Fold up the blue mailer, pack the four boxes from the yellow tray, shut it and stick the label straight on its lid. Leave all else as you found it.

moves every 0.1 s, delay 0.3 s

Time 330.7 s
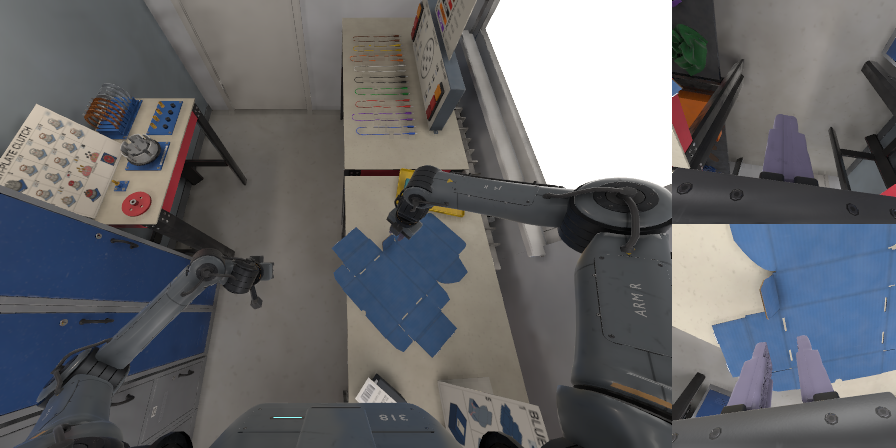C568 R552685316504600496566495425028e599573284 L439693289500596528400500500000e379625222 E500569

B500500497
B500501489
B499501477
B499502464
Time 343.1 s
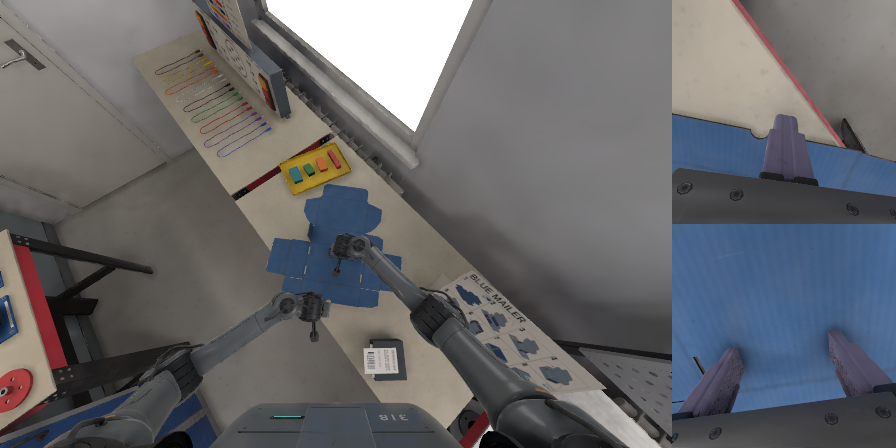C568 R509738304501600507401500516086e559639243 L486733252508600501402507516000e411643214 E500569

R501511495 L500514503500500504500
R501511494 L500513503500500504500
R502511493 L499510502500500504500
L500506503
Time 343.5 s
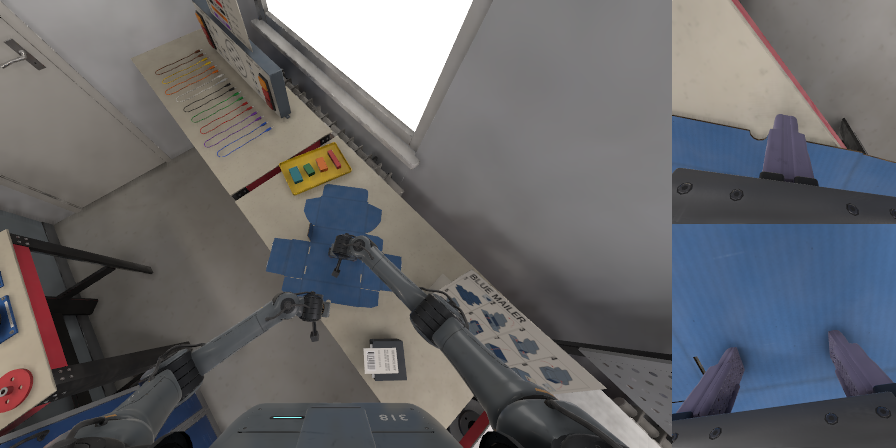C568 R509738304501600507401500516086e559639243 L486734252506600502402506516000e411643215 E500569

L501502504
L500500504
L500500506
L501500509
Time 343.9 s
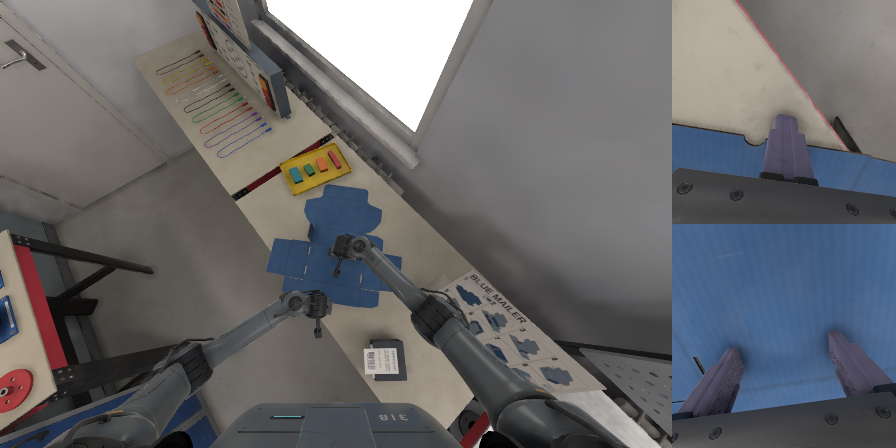C568 R509738304501600507401500516086e560639243 L486739255501600502401501516000e416644218 E500569

L501500511
R502511492 L502498512508499498500
L502496512514499496500
L502493511517500495500
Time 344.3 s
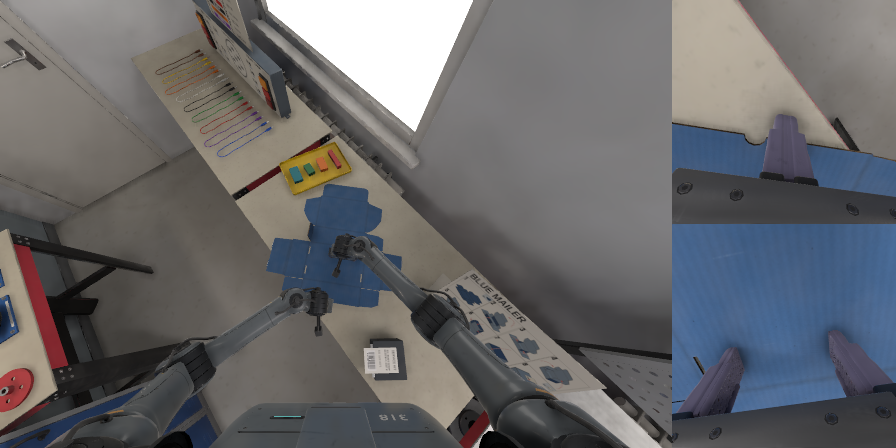C568 R509738304501600508401500516086e560639243 L486739255501600500401501517000e417645218 E500569

L501490510516500494500
L499490503513501494500
L499491498510501494500
L500489501508501494500e486490511
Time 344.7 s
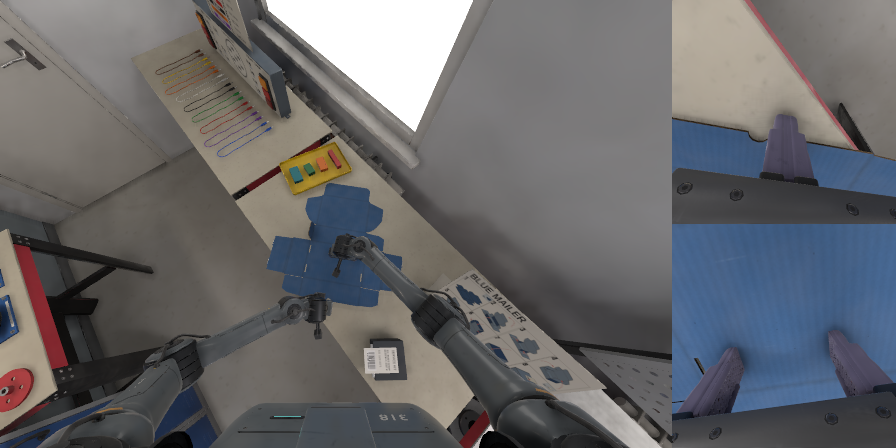C568 R509738304501600508401500516086e560639243 L487737258505599515401502517000e410642222 E500569

L499490500505501495500
L495500492498501498500
L490512483490501501500
L486516485486500504500
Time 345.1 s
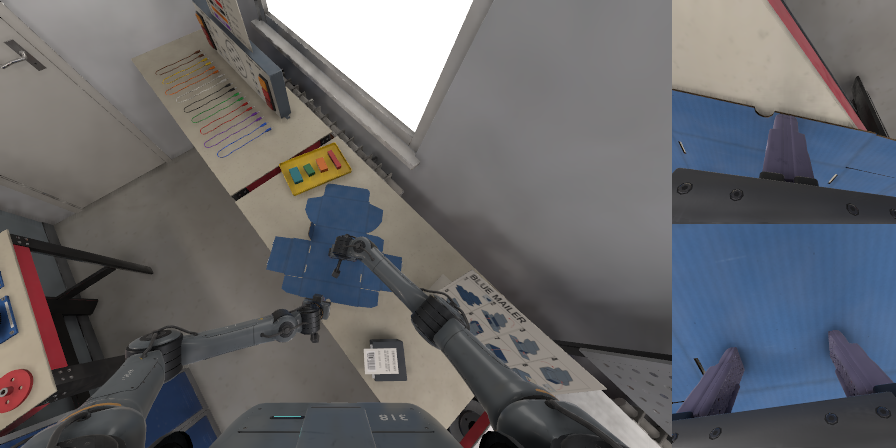C568 R509738304501600508401500516086e560639242 L487733260514594530402508519000e402637227 E500569

L485514492486499505500
L488509500
L492503505499500499500
L496497507505501495500
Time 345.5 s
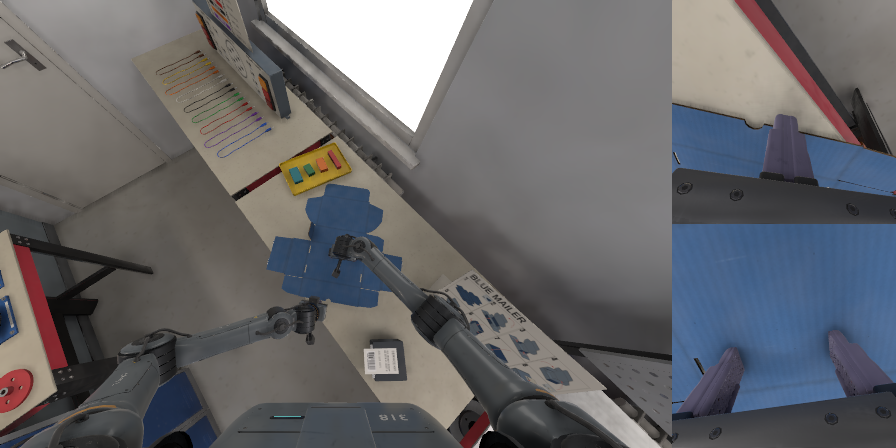C568 R509738304501600508401500516086e560639242 L483735256513597520402509519000e401637224 E500569

L498493507510502493500
L497489509510502492500e480487504
L496487512507502492500e482488505
L496486515502502493500e486490505
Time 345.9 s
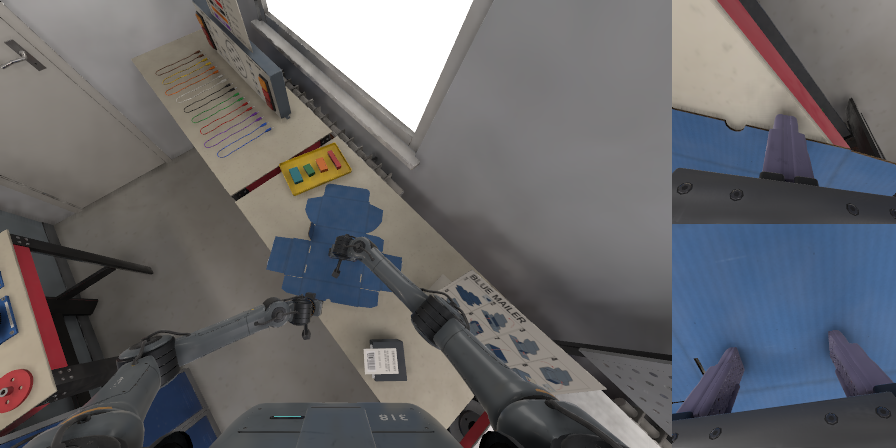C568 R509738304501600508401500516086e560639242 L480737258514598517402511518000e399637223 E500569

L498486516496502493500e491492508
L498486520491501494500e498493515
L499487522487501495500
L502489525486502496500
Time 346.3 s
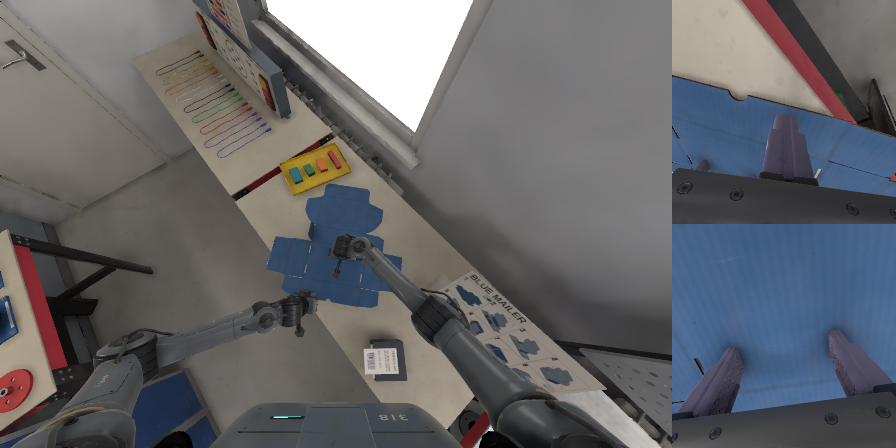C568 R509738304501600508401500516086e560639242 L479731264526593526405520523000e392632225 E500569

L504492526486501496500
L506496526489501497500
L506502524492501498500
L506508521496500498500
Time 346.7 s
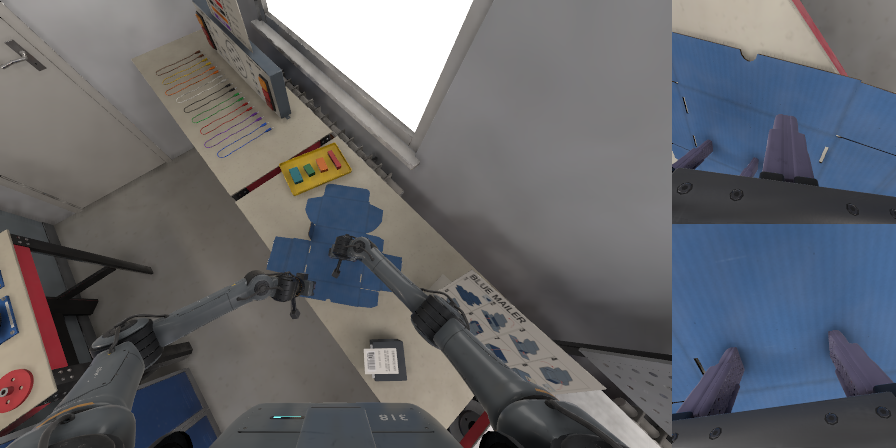C568 R509738304501600508401500516086e560639242 L479726275534594510407531521000e394630233 E500569

L505512517
L503514512
L502513508
L500511503
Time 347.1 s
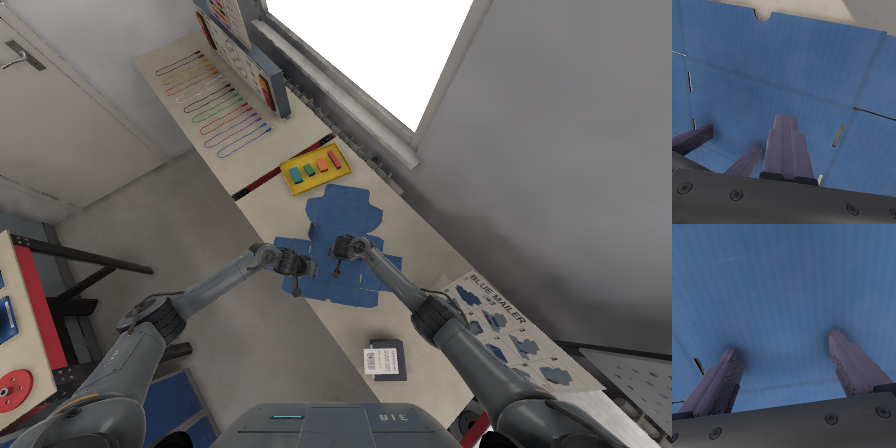C568 R509738304501600508401500516086e560639242 L482726286538593499409537517000e403631243 E500569

L500509502
L499508501500500500500
L500507500
L500505499
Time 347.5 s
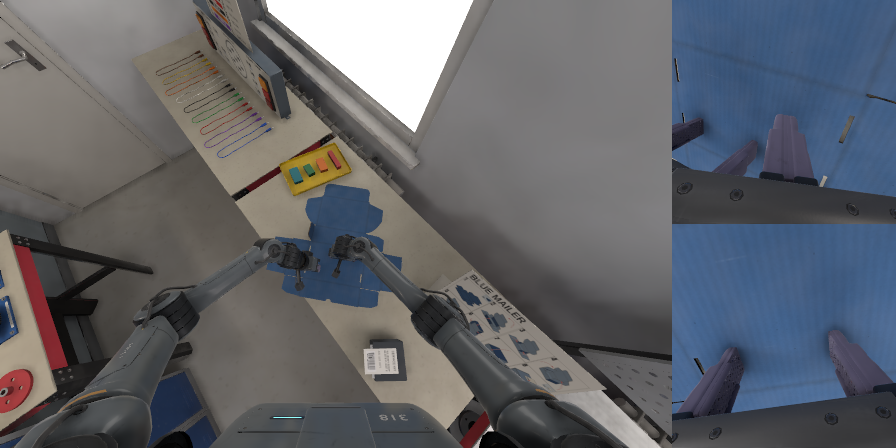C568 R509738304501600508401500516086e560639242 L483731291538593499409538517000e408632246 E500569

hold
hold
L499499496
L495490490499500503500
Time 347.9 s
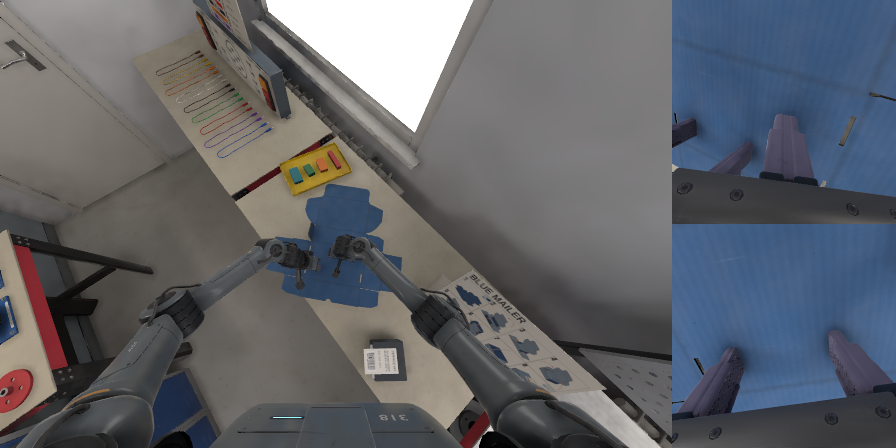C568 R509738304501600508401500516086e560639242 L483734292538592499409538517000e411632246 E500569

L491480482499500506500
L490478475500500507500e478494493
L491482469500499508500
L489490464500499509500
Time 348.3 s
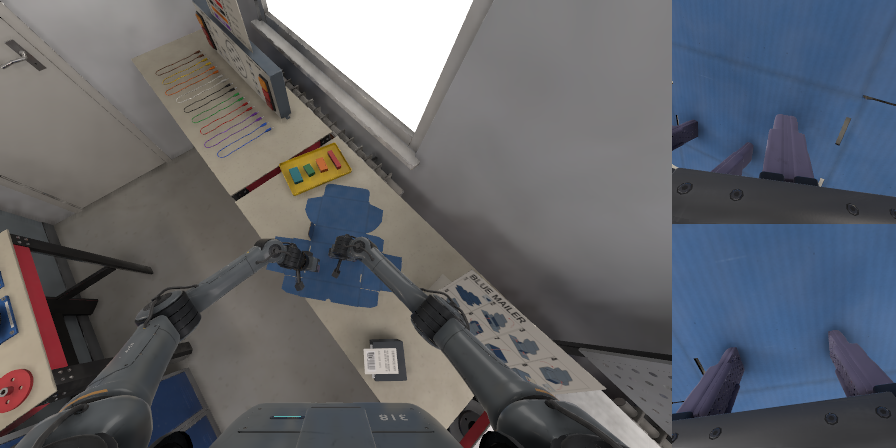C568 R509738304501600508401500516086e560639242 L482731290535594498408535517000e409632246 E500569

L484498462501500509500
L475506468501500508500
L467511477501500507500
L462512487501500506500
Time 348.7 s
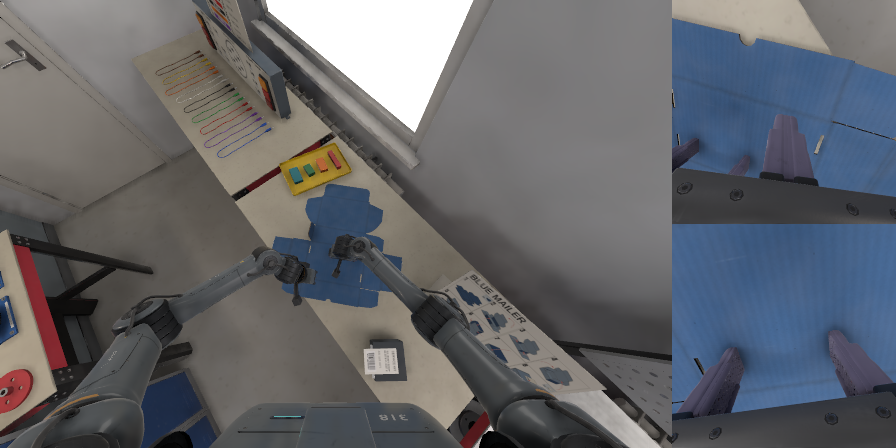C568 R509738304501600508401500516086e560639242 L477724277523597500404523517000e400630241 E500569

L461511496500500504500
L466509511499500500500
L473506526499500496500e492489509
L484503536499500493500
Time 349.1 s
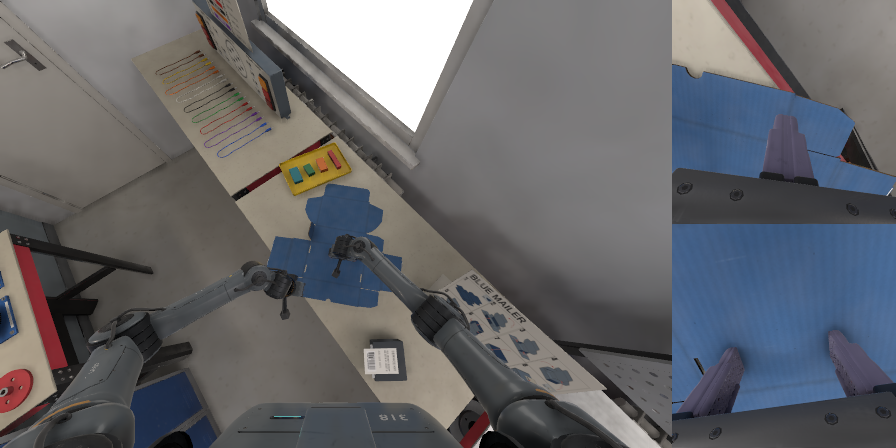C568 R509738304501600508401500516086e560639242 L462728269513599502402513517000e392628235 E500569

L496503538499501492500
L512502535499501492500
L524501529499500493500
L534500518
